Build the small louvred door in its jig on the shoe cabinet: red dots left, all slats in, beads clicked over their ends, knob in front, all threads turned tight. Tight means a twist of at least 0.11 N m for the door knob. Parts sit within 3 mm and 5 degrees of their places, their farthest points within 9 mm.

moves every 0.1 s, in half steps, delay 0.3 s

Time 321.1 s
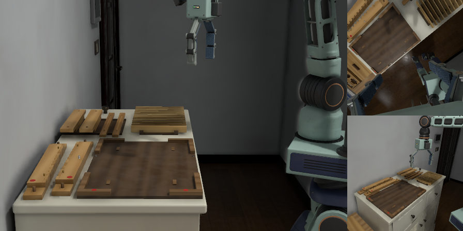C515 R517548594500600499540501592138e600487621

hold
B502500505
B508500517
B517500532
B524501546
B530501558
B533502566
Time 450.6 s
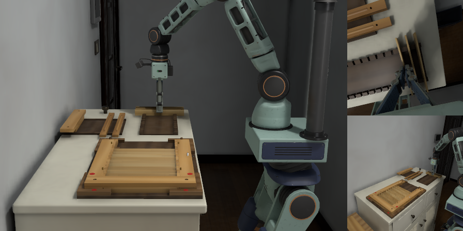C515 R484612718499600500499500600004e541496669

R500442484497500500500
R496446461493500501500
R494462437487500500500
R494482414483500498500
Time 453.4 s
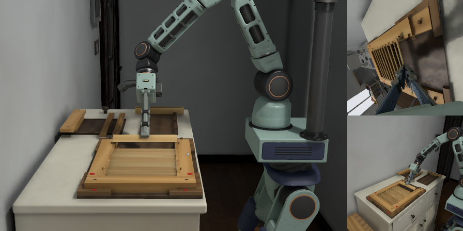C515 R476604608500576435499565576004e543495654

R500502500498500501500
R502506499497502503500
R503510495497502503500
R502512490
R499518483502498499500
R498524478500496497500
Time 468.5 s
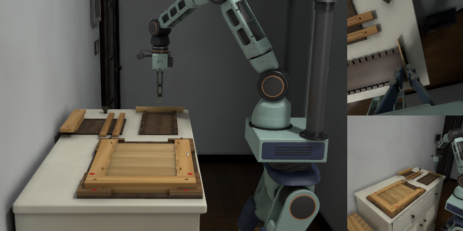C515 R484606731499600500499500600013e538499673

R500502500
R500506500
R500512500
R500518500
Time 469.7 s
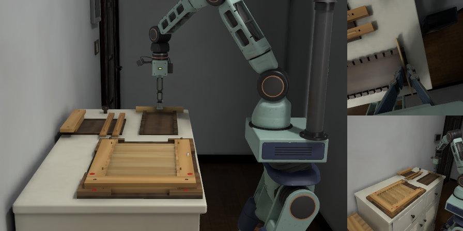C515 R484611731499600500499500600013e536500674

hold
hold
hold
hold
hold
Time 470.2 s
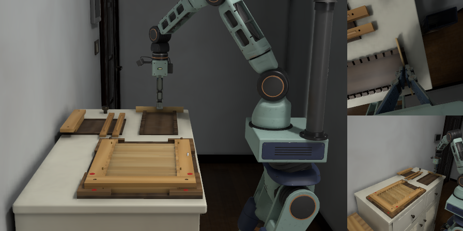C515 R484611731499600500499500600004e536500674

hold
R500488500
R502474499
R501456494498500501500
R498442486497500500500
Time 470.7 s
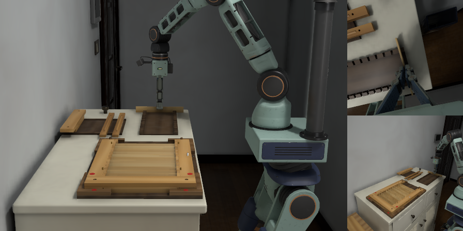C515 R484611731499600500499500600004e537500674

R496446461492500499500
R494460437487500500500
R494482414483500498500
R492496397480500498500
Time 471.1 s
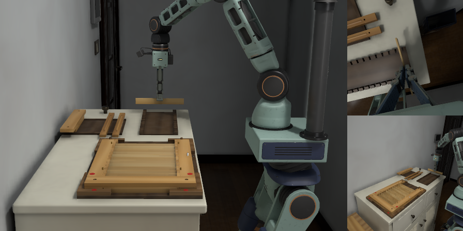C515 R484600727499600497499503600004e542496672

R490502391479500499500e510492478
R490502391477500501500
R491500393477500501500
R491502393479500499500
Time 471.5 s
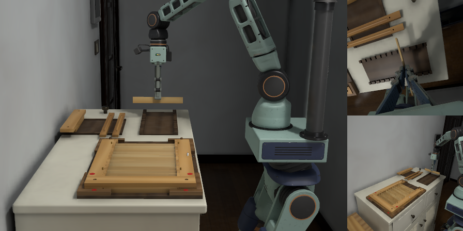C515 R482597706499599484499516599004e546494668

R491502393479500499500
R491500393479500499500
R491500393476500499500
R491500393477500501500
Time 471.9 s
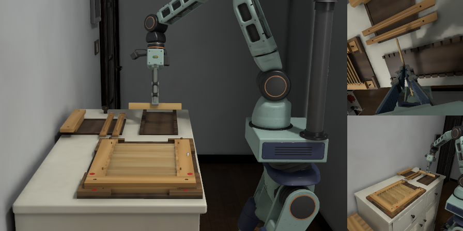C515 R481598682499595468499532595004e548493664

R490502394479500499500
R490502394479500499500
R490502391477500501500
R493502394477500501500
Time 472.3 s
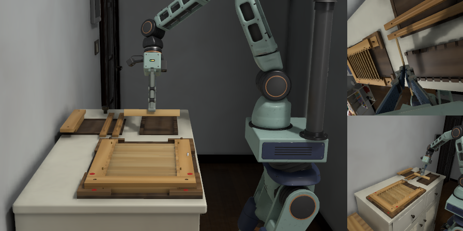C515 R479598658500589453499547589004e549492662

R494506399482500500500
R492512406484500500500
R494520427487500500500
R498526447
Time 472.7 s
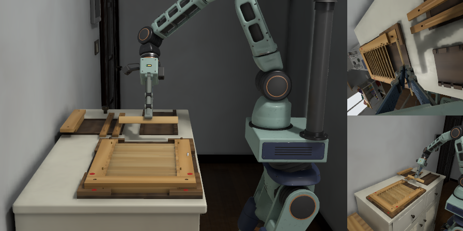C515 R477598635500580440499560580004e547493660

R500524469496500501500e486508486
R499516483
R501508492
hold
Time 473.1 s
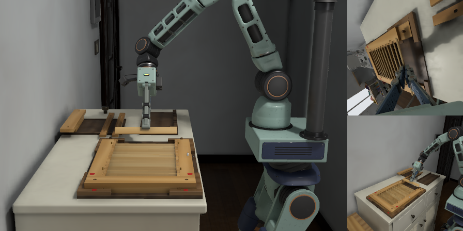C515 R476603622500576435499565576004e543495657

hold
hold
R500502500501502502500
R500506500500504503500
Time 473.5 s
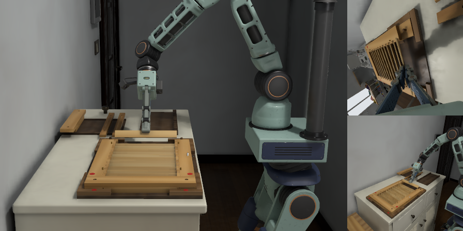C515 R476604621500576435499565576004e542495656

R502508496500502503500
R502512490
R500520482500498497500
R498526478500496497500
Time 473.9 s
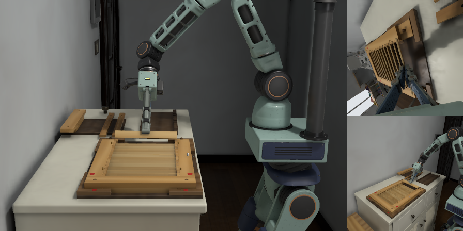C515 R476605621498576435499565576004e543495656

R497524481
R498518486
R502510493
hold
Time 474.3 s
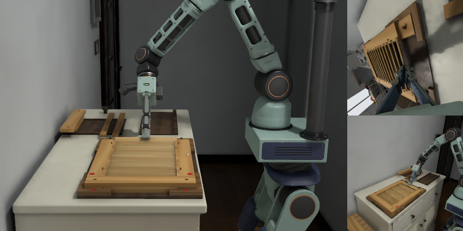C515 R476610616501576435499565576004e539497655

hold
R498500501
R498500501500500500510
R498500501500500500507
hold
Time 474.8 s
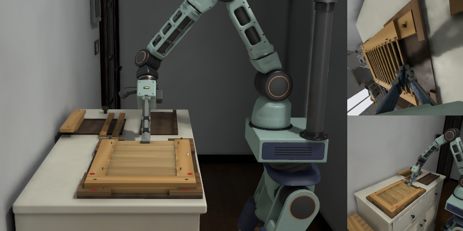C515 R477611615501576435499565576004e539497655

hold
hold
hold
R501492507
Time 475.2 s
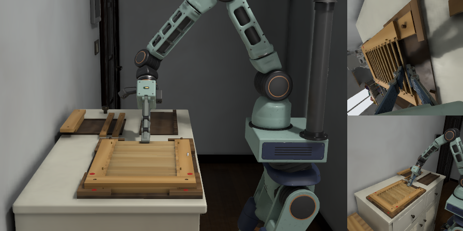C515 R476611616501576435499565576013e538497655

R498480517
R496464532502502499500
R492456546503506495540
R478462552508514491540
R461474553511520488538
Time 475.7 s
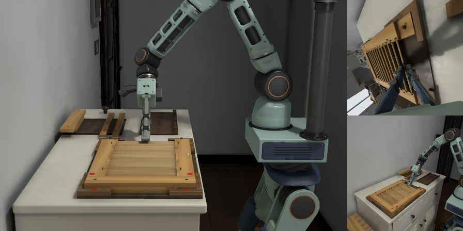C515 R476608618501576435499565576013e541496656

R453488547513526484500
R449496545514530483500
R449500542516530484500
R449500542515532487500
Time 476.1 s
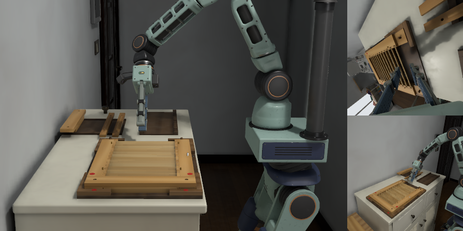C515 R470601629499580440513559579047e541496657

R448500544515532487500
R449500542514532488500
R449500542514532488500
R451498541514534488500
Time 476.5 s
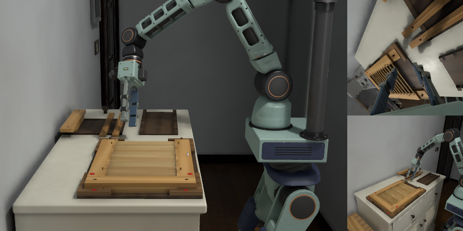C515 R459600639496587450539547579054e536499655

R449500542514534491500
R449500542513534494500
R449500542513534494500
R449498542513536494500
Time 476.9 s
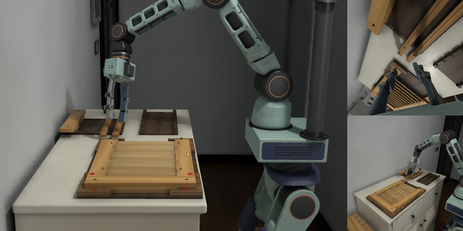C515 R448600648493592461562535571054e529503653

R449500542512536495500
R449500542512536495500
R449500542512536498500
R449500542512534498500
